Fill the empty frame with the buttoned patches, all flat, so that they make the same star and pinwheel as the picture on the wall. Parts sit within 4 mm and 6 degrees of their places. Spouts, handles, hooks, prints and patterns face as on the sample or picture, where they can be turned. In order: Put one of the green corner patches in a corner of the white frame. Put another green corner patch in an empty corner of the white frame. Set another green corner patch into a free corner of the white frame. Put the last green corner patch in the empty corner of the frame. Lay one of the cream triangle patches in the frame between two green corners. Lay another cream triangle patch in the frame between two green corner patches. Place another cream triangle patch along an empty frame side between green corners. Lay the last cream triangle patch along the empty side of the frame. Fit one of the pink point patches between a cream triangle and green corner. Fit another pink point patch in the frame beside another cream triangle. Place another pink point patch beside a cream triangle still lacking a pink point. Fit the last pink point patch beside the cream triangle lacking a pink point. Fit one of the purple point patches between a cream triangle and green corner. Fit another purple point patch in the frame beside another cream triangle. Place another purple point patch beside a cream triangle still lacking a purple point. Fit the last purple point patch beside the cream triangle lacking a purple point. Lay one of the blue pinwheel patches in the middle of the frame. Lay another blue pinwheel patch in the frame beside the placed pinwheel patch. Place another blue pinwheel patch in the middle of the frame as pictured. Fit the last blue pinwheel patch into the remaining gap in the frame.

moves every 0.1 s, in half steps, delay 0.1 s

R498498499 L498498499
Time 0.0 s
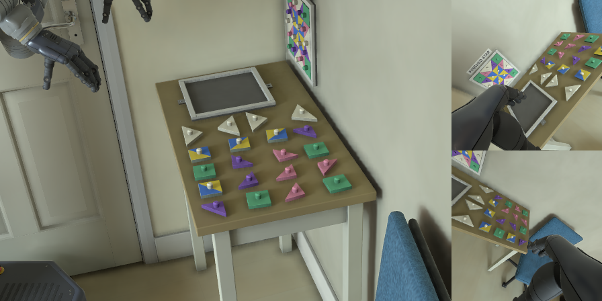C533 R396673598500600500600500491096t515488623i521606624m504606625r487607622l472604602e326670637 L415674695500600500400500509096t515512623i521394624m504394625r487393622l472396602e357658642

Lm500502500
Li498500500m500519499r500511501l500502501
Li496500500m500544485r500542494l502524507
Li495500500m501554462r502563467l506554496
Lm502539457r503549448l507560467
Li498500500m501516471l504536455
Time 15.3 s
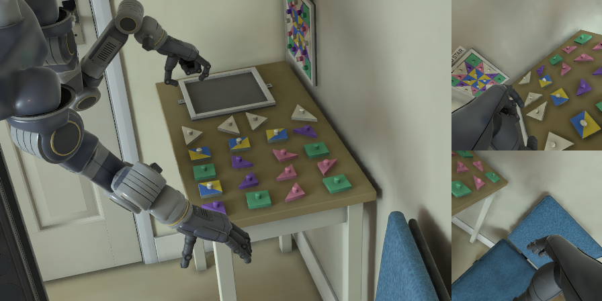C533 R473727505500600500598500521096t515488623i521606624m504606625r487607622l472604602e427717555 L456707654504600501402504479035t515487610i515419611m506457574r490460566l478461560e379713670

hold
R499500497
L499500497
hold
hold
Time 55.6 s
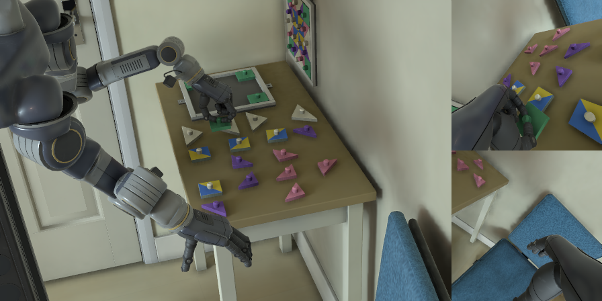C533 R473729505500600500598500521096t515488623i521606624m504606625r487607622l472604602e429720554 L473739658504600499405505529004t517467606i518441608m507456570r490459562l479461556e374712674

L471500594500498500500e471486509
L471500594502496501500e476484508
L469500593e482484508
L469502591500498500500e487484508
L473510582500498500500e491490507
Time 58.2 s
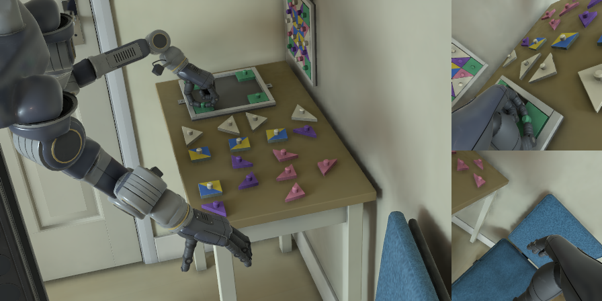C533 R473729505500600500598500521096t515488623i521606624m504606625r487607622l472604602e429720554 L461749695504600499403505523003t517467606i518441608m507456570r490459562l479461556e364709675

L499496497t500501500i500499500
Lt500503500i500498500
Lt500504501i500496499
Lt500503500i500497500
Lt500501500i499497500m500500502r500500502l500500502
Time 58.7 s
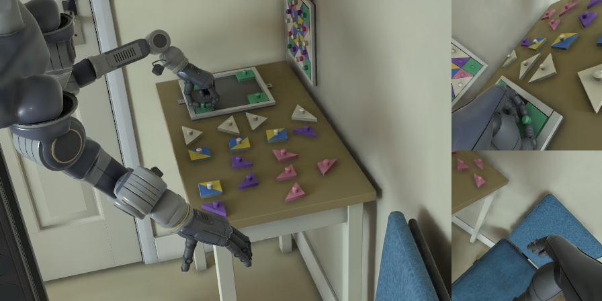C533 R473729505500600500598500521096t515488623i521606624m504606625r487607622l472604602e429720554 L461748695504600499403505523008t517470607i518438607m507456570r490459562l479461556e364709675

Lm500500503
L498494499t500501500i499497500r500501503
L501484498i500498500m500500502r500500502l500500502
L508472496502498501500r500500502
L524460492502496501500r500500501
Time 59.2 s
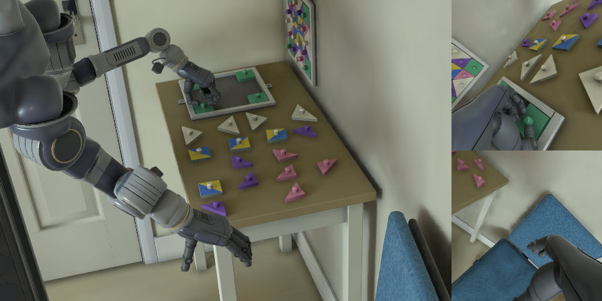C533 R473729505500600500598500521096t515488623i521606624m504606625r487607622l472604602e429720554 L462746695504600499403504523012t517472606i517434608m507457573r490459565l478461559e364709675

L545458487500492500500e531476526
L569470480500490500500e549476528
L587482476500488500500e568482524
L597492473501488498500e578484520
L599496474501488498500
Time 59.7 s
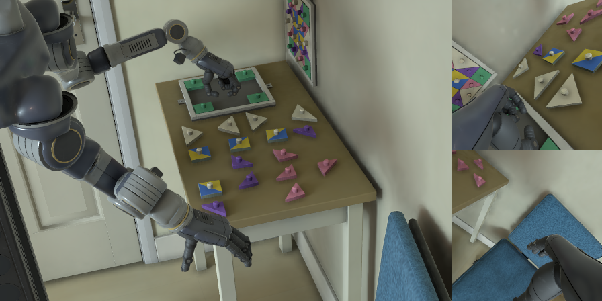C533 R473729505500600500598500521096t515488623i521606624m504606625r487607622l472604602e429720554 L479739691504600499401504515012t517472606i518434608m507457574r490459566l478461559e375703681

L597498473501488498500
L597498473501486498500
L594498474501486498500
L596498475503488499500e589472489
L596498475503488499500e593466484
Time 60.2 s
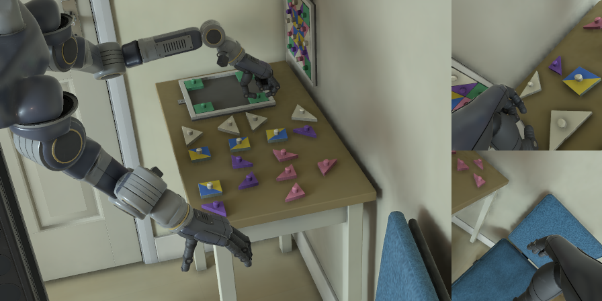C533 R473729505500600500598500521096t515488623i521606624m504606625r487607622l472604602e429721554 L506739684504600499400504503012t517472606i518434608m507457574r490459566l478461559e399699683

L594502474501486498500e592470476
L589510477501488498500
L577518481501490498500
L549522488500492500500
L521520495502494501500
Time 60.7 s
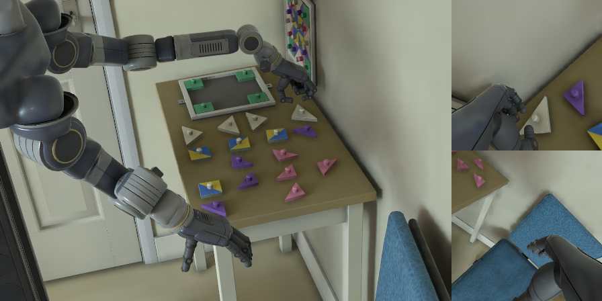C533 R473729505500600500598500521096t515488623i521606624m504606625r487607622l472604602e429720554 L530742678504600500400504493012t517472606i518434608m507457574r490459566l478461559e422691675

L504512499
L498504499501500498500
hold
hold
hold
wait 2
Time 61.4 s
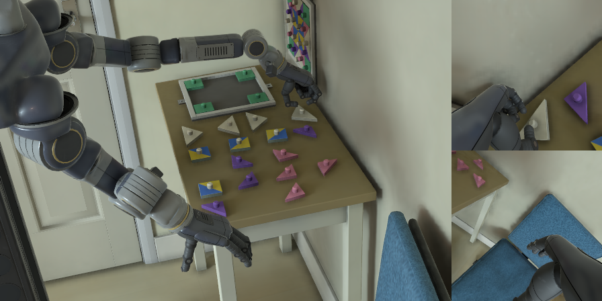C533 R473729505500600500598500521096t515488623i521606624m504606625r487607622l472604602e429720554 L532744678504600500401504491012t517472606i518434608m507457574r490459566l478461559e426691672

L496498501
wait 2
L499498497
hold
L499506497
L498516499
L498524499
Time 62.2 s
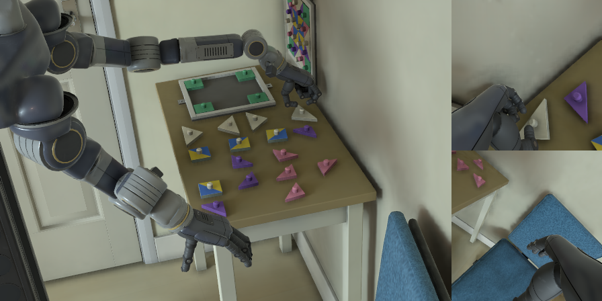C533 R473729505500600500598500521096t515488623i521606624m504606625r487607622l472604602e429720554 L532745678504600500401504491012t517472606i518434608m507457574r490459566l478461559e425692672

L498524499t500498500i500501500
L499516497t500495500i500505500
L499508497
Li500505500
Lt500498500i500505500
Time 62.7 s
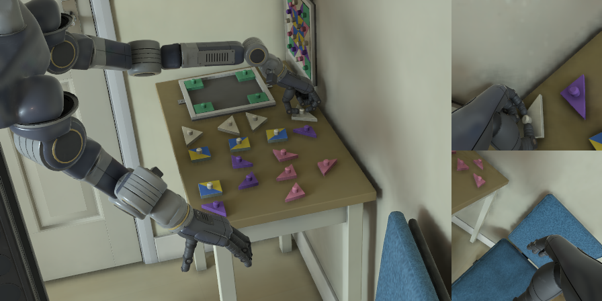C533 R473729505500600500598500521096t515488623i521606624m504606625r487607622l472604602e429720554 L532750678504600500400504491006t517468606i518438608m507457574r490459566l478461559e426694671

Lt500502499i500501499
Lt500501499i500501499m500500498r500500497l501500498
Lm500500497
Lt500498500i500503500m500500497r500500497l501500497
Lm500500497r499500497
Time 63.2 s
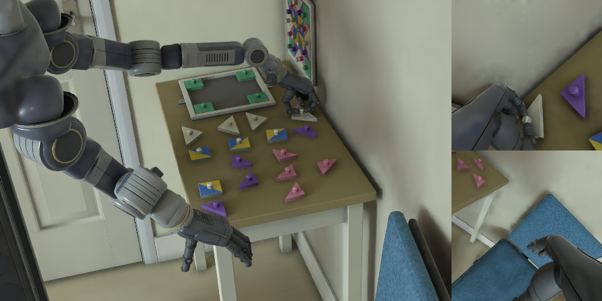C533 R473729505500600500598500521096t515488623i521606624m504606625r487607622l472604602e429720554 L532750678504600500400504491005t517468605i518441607m507457572r491459564l479461558e426694671

Lt500498500m500500497l500500498
Lt500497499i500502499m500500497r500499498l500499498
L496494499r500499498
L496486499i501503499l500499499
L492472504500498500500t501498500
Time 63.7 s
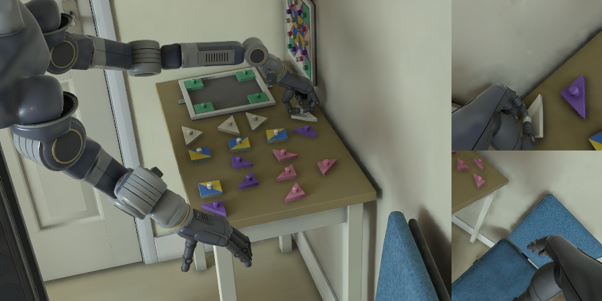C533 R473729505500600500598500521096t515488623i521606624m504606625r487607622l472604602e429720554 L532750678504600500400504491001t517466605i519443607m507456567r490459560l479460555e426694671

L488458510500494500500
L472452526500486500500i500503499e475484529
L457456544500476500500t500497499
L444472556500468500500
L439488559500464500500
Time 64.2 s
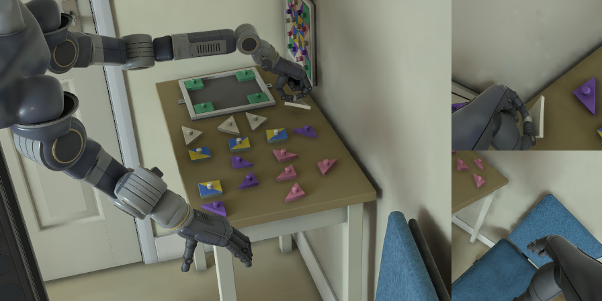C533 R473729505500600500598500521096t515488623i521606624m504606625r487607622l472604602e429720554 L526740684504600501402504480000t518466606i519444608m507457567r490459560l478459554e420691677

L438498561500464500500
L439498563500464500500i500502499
L439500563499462502500t500498499m500500501r500500501l501501501e460504516
L440498561499462502500e463500514
L440498561502464501500t501498499m500500502r500500501
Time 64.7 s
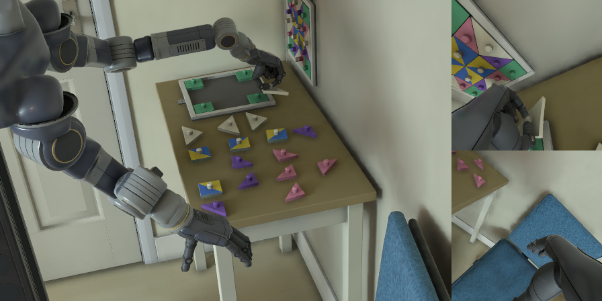C533 R473729505500600500598500521096t515488623i521606624m504606625r487607622l472604602e429721554 L509739702504600502415504448000t517466606i519444608m507457567r490459560l479460554e406694683

L438498561502464501500r500500501l500500501
L438498561500462500500
L438498561500462500500
L440498561500464500500e476498506
L440498561500464500500e480494508
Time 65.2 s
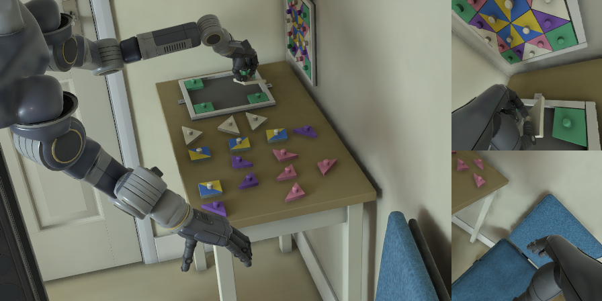C533 R473729505500600500598500521096t515488623i521606624m504606625r487607622l472604602e429720554 L493739719503600503438504421000t518466606i519444608m507457569r490459561l479460556e397697684

L439498563501462503500
L437500562501462503500
L444508556500466500500
L450516550500468500500
L462518535502474501500
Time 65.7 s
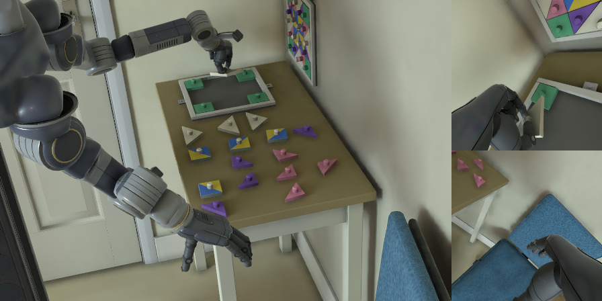C533 R473729505500600500598500521096t515488623i521606624m504606625r487607622l472604602e429720554 L476740736501600504469504405000t518466606i519444608m507457569r490459561l479460556e392696685

L479518516502482501500
L492512504500490500500m499500501r500500501
L498502499500496500500
hold
hold
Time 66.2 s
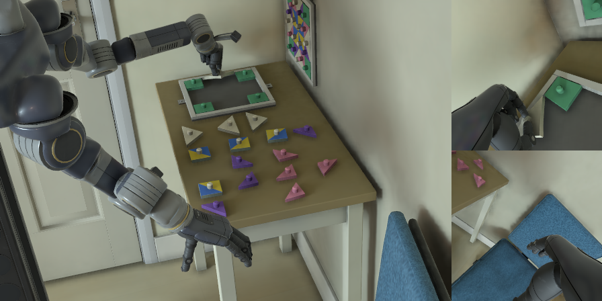C533 R473729505500600500598500521096t515488623i521606624m504606625r487607622l472604602e429720554 L471744742500600504483504401000t518466606i519444608m506457570r490459562l479460556e392697685

L499498497
hold
hold
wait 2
L501504498500502500500e499496502
L500512500500504500500e499498502
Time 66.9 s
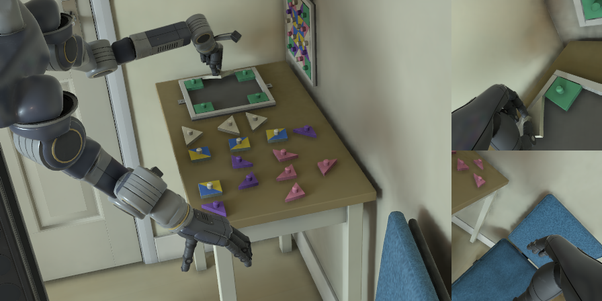C533 R473729505500600500598500521096t515488623i521606624m504606625r487607622l472604602e429720554 L471744742500600504483504401000t518466606i519444608m506457570r490459562l479460556e392697685

L497512501500504500500
L498510499
L498506499
L499504502
L499506502
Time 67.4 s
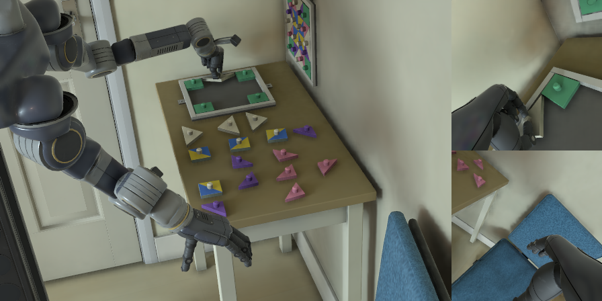C533 R473729505500600500598500521096t515488623i521606624m504606625r487607622l472604602e429721554 L471747742500600504481504402000t518466606i519444608m506457570r490459562l479460556e392698685

L498508499t500499500i500501500
hold
L498500499t500501500i500499500
L498500499t500502500i500498500
Lt500504501i500496500
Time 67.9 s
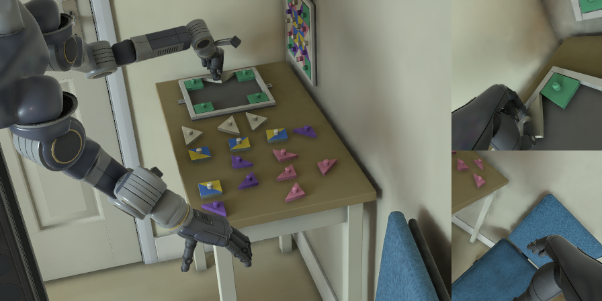C533 R473729505500600500598500521096t515488623i521606624m504606625r487607622l472604602e429721554 L471748743501600504481504402001t518466606i519444608m506457570r490459562l479460556e392698684

Lt500505501i499495500
Lt500505502i499494500m500500502r500500502l500500502
Lt500503500l500501502
Lm500500502r500500502l500501502
L499492496t500503499i500498500m500500502r500500502
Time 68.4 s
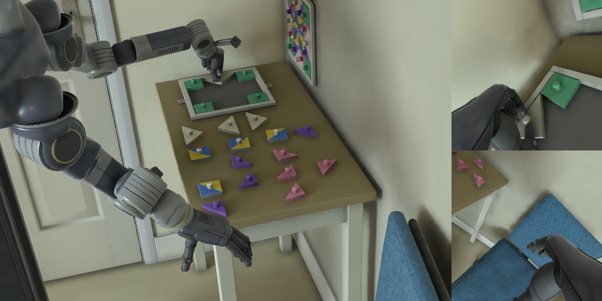C533 R473729505500600500598500521096t515488623i521606624m504606625r487607622l472604602e429721554 L471749743500600504481504402011t518472607i518436608m506457571r490459564l478460557e392698684

L500480494t500500499m500500502l501500502
L499466485r500501501
L501456468500504500500
L503458444500508500500
L508472418500510500500e484508496
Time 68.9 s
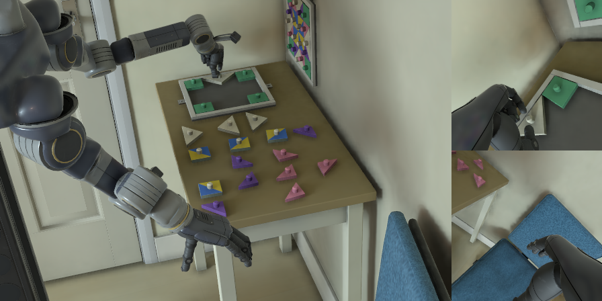C533 R473729505500600500598500521096t515488623i521606624m504606625r487607622l472604602e429721554 L472742739501600504480504402012t518472606i518434608m506457574r490460566l479461560e391697685

L510486402500510500500e488514491
L509494397500510500500e493520489
L510500395500510500500e498522487
L510500395500510500500e505520485
L510498395499510502500e512516485
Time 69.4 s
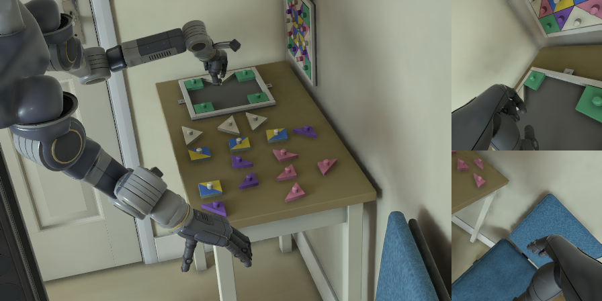C533 R473729505500600500598500521096t515488623i521606624m504606625r487607622l472604602e429721554 L474739714502600505471505404012t518472606i518434608m506457574r490460566l479461560e388702682

L510498395499510502500e516516486
L510498395498510499500e520516486
L509500397498510499500e524514485
L508504401500510500500e527514484
L509514405499510502500e528516480
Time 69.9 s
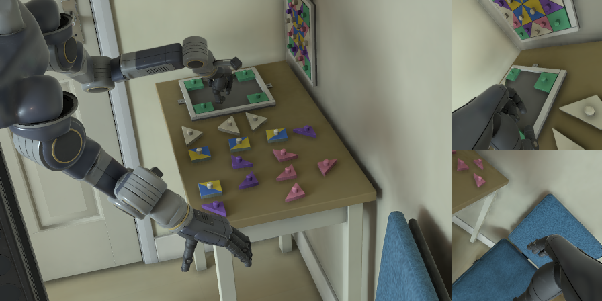C533 R473729505500600500598500521096t515488623i521606624m504606625r487607622l472604602e429720554 L478739686502600504462505408012t518472606i518434608m506457574r490460566l479461560e392707678

L507520426499508502500e521514482
L504522455500506500500e509512486
L500518481e503508492
L498508493
hold
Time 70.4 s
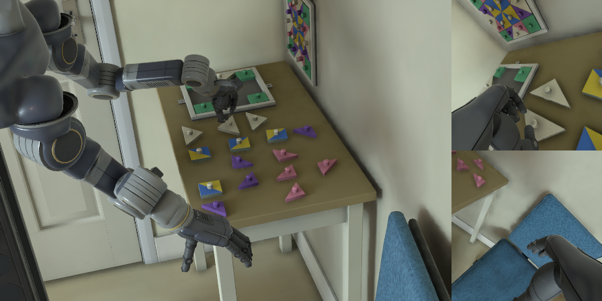C533 R473729505500600500598500521096t515488623i521606624m504606625r487607622l472604602e429720554 L479744670502600504456505410012t518472606i518434608m506457574r490460566l479461560e396710674

hold
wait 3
L499498502
hold
hold
hold
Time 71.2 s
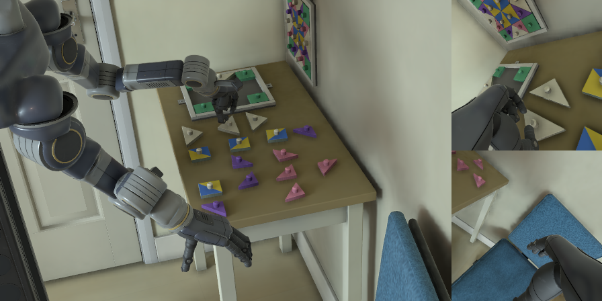C533 R473729505500600500598500521096t515488623i521606624m504606625r487607622l472604602e429720554 L479744670502600504456504410012t518472606i518434608m506457574r490460566l479461560e396710674

L499510497
L497522497
L497526497
L498522499t500496500i500504500
L498516499i500505500
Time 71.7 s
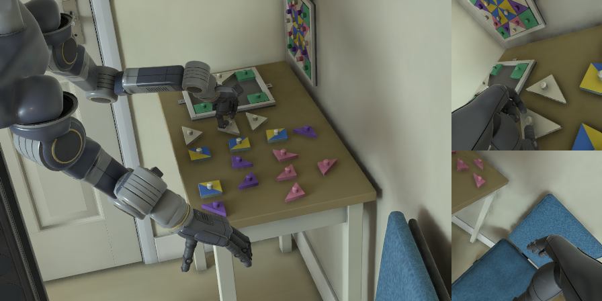C533 R473729505500600500598500521096t515488623i521606624m504606625r487607622l472604602e429720554 L479748670502600504456504410012t518472606i518434608m506457574r490460566l479461560e395712673

L498508499t500496500i501505500
Li501505500
Lt499498500
hold
Lt500500499i500502498r500500499l500500499
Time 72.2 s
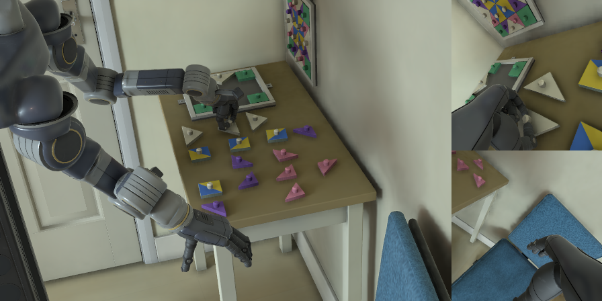C533 R473729505500600500598500521096t515488623i521606624m504606625r487607622l472604602e429720554 L479750670502600504456505410004t517468606i519441608m506457574r490460566l479461560e394713672

Lm500500497r500500497l500500498
Lt501499499i500503499l500500497
Lm500500497r500500497
Lm500500497r500499498l500499498
L498498499t500498500
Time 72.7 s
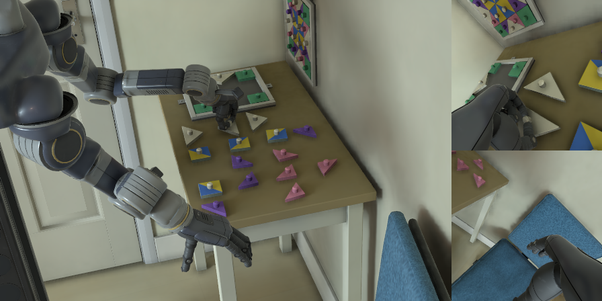C533 R473729505500600500598500521096t515488623i521606624m504606625r487607622l472604602e429720554 L479750670502600504456505410003t518467605i518443607m506457570r490460562l479461557e394713672

L500492500r500499499l500499499
L499482502
L501466509i501503499
L506456519e512476519
L515454541e513470524
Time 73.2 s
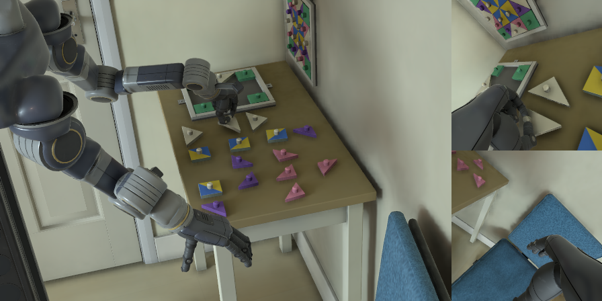C533 R473729505500600500598500521096t515488623i521606624m504606625r487607622l472604602e429720554 L480745671502600504456505410002t518466606i519443608m506457568r490459561l478460555e395711673

L520462562e511470523
L524478575e508474520
L527492580e507476517
L526496582e508478513
L526498582e512478513
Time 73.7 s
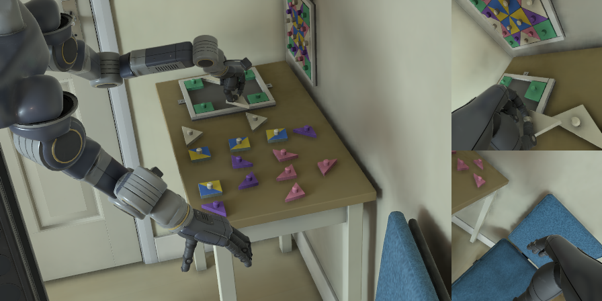C533 R473729505500600500598500521096t515488623i521606624m504606625r487607622l472604602e429720554 L486739690501600504456504410002t518466606i519443608m506457568r490459561l478460555e397704679

L527498580501498498500e517476512
L527498580
L527498580
L525502579
L523510572
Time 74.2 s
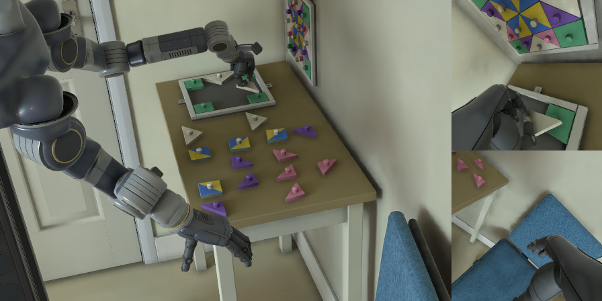C533 R473729505500600500598500521096t515488623i521606624m504606625r487607622l472604602e429720554 L494739713502600504457504410002t518466606i519443608m506457568r490459561l478460555e402698682

L520518562
L511518540
L505516517
L501508503502498501500
hold
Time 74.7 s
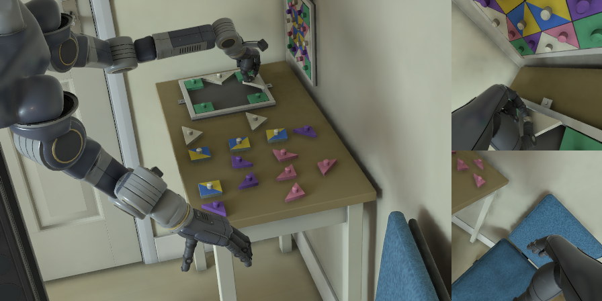C533 R473729505500600500598500521096t515488623i521606624m504606625r487607622l472604602e429720554 L498744725502600504457504410002t518466606i519443608m506457568r490459561l478460555e407695682

L499498497t500498499
hold
hold
hold
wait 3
L499506497501510498500e492498504
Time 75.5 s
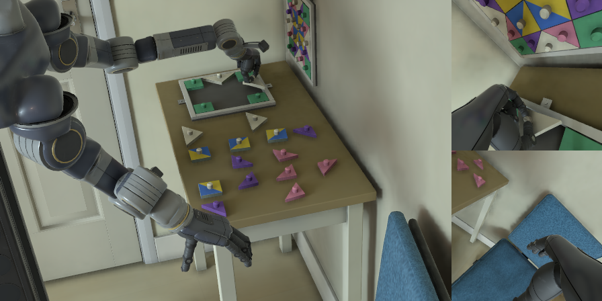C533 R473729505500600500598500521096t515488623i521606624m504606625r487607622l472604602e429720554 L498744725501600504458504409001t518466606i519443608m506457568r490459561l478460555e408695681

L499514497501520498500
L497516497500514500500
L497512497
L501508498
L503504499
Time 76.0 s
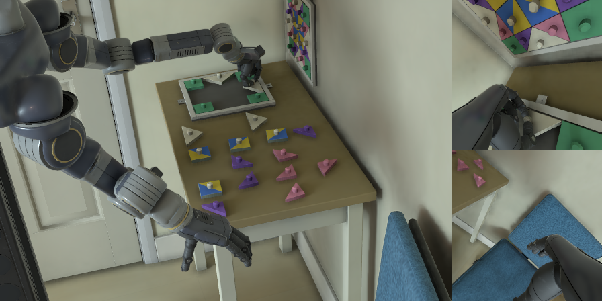C533 R473729505500600500598500521096t515488623i521606624m504606625r487607622l472604602e428720554 L498748725502600504450504414001t518466606i519443608m506457568r490459561l478460555e406695682

L503502499
L500504500i500502499
L498500499t500499500i500501500
Lt500501500i500499500
Lt500502500i500498500
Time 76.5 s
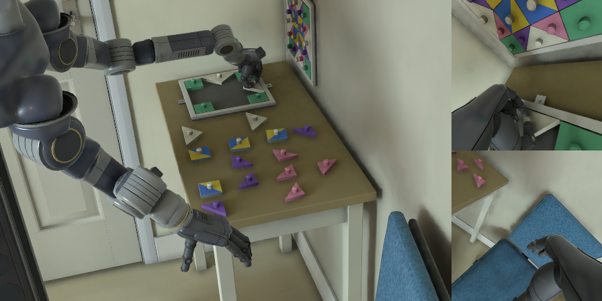C533 R473729505500600500598500521096t515488623i521606624m504606625r487607622l472604602e428720554 L498748725502600504450505414001t518466606i519443608m506457568r490459561l478460555e406696681

Lt501504501i500496500
Lt500505501i499495500
L499496497t500504501
L499496497t500501499i500497500m500500502r500500501l500500501
L499494497t500500499i500496500m500500504r500500502l500500502
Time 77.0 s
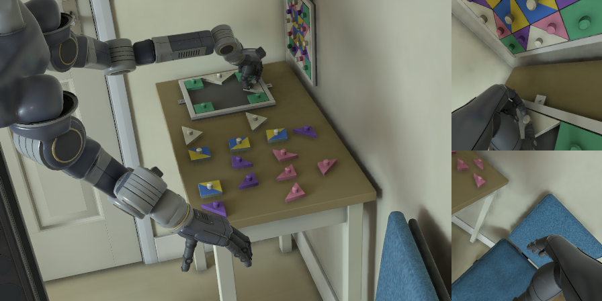C533 R473729505500600500598500521096t515488623i521606624m504606625r487607622l472604602e428720554 L498748725502600504450504414010t518472607i518438608m506457568r490459561l478460556e406696681

L497484497i499497500m500500504
L493470491m500500503r500500502l500500502
L483458477r499500502
L471456462
L457468442m500499501r500500502l500501501e457514508
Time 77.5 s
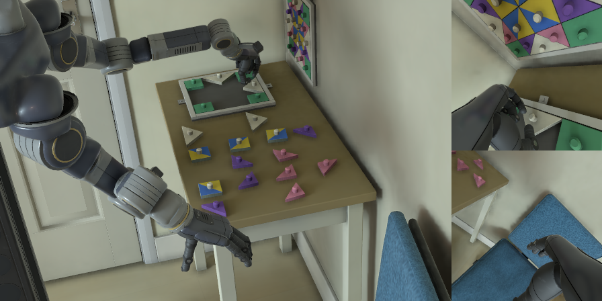C533 R473729505500600500598500521096t515488623i521606624m504606625r487607622l472604602e428720554 L496742722502600504450505414011t518471606i517434608m506457573r490459564l478460558e404695682

L447484428500498500500r500501501e451522501
L443494422r500501501
L443498422497498501500l501501500
L443500422
L443500422499498502500e460528486
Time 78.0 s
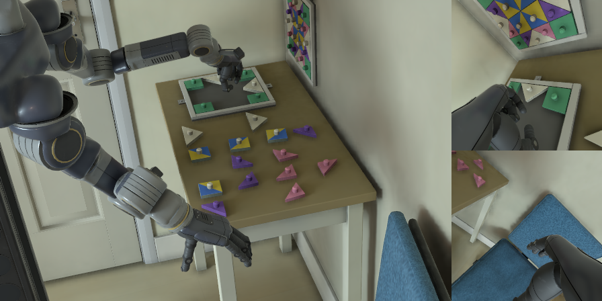C533 R473729505500600500598500521096t515488623i521606624m504606625r487607622l472604602e428720554 L482738703503600504451505413012t518471606i517434608m506456574r490460566l478461559e391702682

L441500421e463526485
L441500421e467526480
L443500422499498502500e470526477
L443502422e473526475
L444502420499498502500e474524478
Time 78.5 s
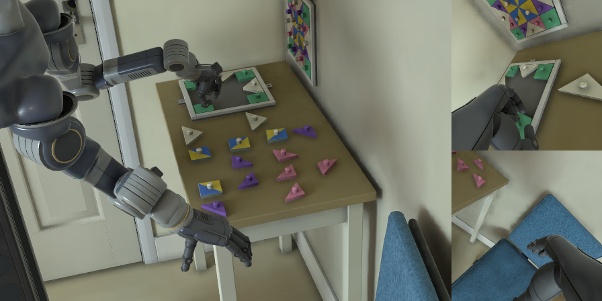C533 R473729505500600500598500521096t515488623i521606624m504606625r487607622l472604602e429720554 L467738682502600504453505412012t518471606i517434608m506456574r490460566l479461559e380710676

L443504422e475524474
L444512425e472522473
L450520433499498502500e473518475
L467524456e481512482
L483522477e486508491
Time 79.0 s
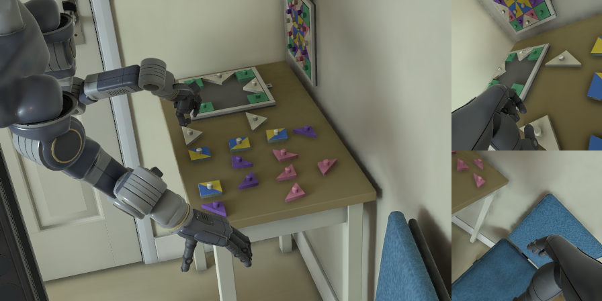C533 R473729505500600500598500521096t515488623i521606624m504606625r487607622l472604602e428720554 L452741663502600504454505411012t518472606i517434608m506456574r490460566l479461559e372716669

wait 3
L498500499
hold
hold
L498500499
hold
L498500499
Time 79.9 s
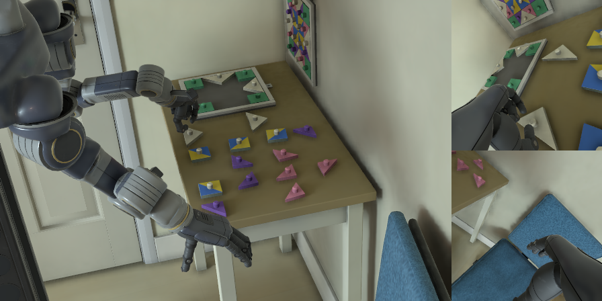C533 R473729505500600500598500521096t515488623i521606624m504606625r487607622l472604602e428720554 L451744661501600504454504411012t518472606i517434608m506456574r490460566l479461559e370717668

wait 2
L498510499
L498522499
L499526497
L499524497t500496500i501504500
L498516499t500495500i501505500
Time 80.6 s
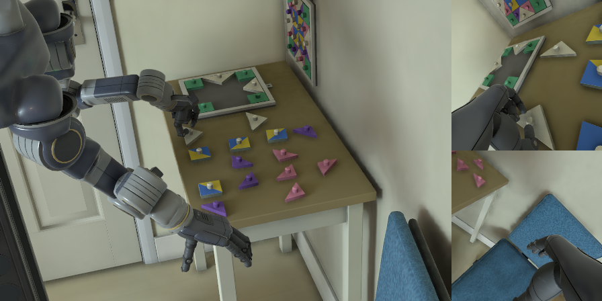C533 R473729505500600500598500521096t515488623i521606624m504606625r487607622l472604602e428720554 L451748661501600504454504411012t518472606i517434608m506456574r490460566l479461559e369717667

L498506499i500505500
Li500505500
Lt500503500i500501500
Lt500502500i500501499m500500498r500499498l500499499
Lm500500497r500500497l500499498
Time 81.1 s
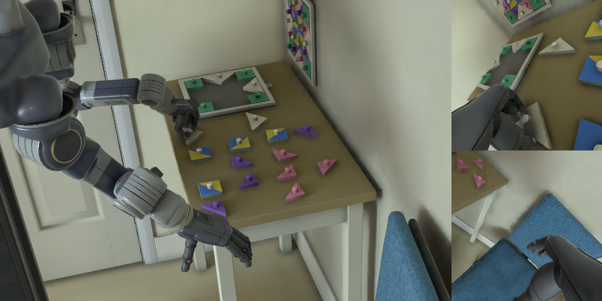C533 R473729505500600500598500521096t515488623i521606624m504606625r487607622l472604602e428720554 L451750661501600504454504411005t518468606i518440608m506456574r490460566l479461559e368717667

Lt500498499i501502499m500500497r500500497l501500497
Li500502500m500500497r500500497l500500498
Lm500500497r500499498l500499498
Lt500499500i500502500
Lt500499500r500499499
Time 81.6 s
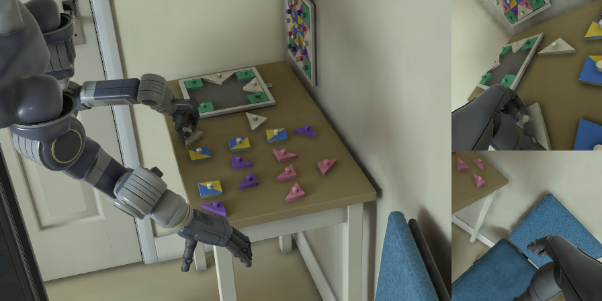C533 R473729505500600500598500521096t515488623i521606624m504606625r487607622l472604602e428720554 L451750661501600504454504411004t518467605i518441607m506456569r490460562l478460556e368717667

L498492499t500498500
L499482502i501503499
L499468508501500498500
L499456521i500503499
L501456549
